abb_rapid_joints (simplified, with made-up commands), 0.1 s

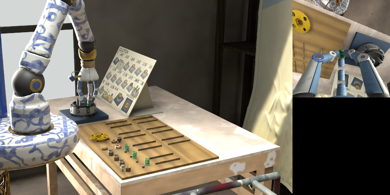R joints -32 25 27 117 -16 42 -26, 295 326 127, 0 0 -100, -8 100 0, 13, tips 0 -14 147, 12 7 147, -13 8 146. Torso joints 531. Base. Camera 144 -1590 708, 20 94 -29, 98 -21 1
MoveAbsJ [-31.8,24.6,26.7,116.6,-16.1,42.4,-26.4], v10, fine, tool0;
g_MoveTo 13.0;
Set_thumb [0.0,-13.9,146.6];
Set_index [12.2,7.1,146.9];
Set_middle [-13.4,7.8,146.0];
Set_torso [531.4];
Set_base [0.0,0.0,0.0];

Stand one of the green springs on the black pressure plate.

MoveAbsJ [-38.7,28.8,26.3,108.6,-17.1,46.2,-20.1], v400, fine, tool0;
g_MoveTo 0.2;
Set_thumb [0.0,-8.6,144.5];
Set_index [5.4,2.2,143.1];
Set_middle [-8.0,4.6,143.6];
Set_base [-0.1,0.0,0.0];
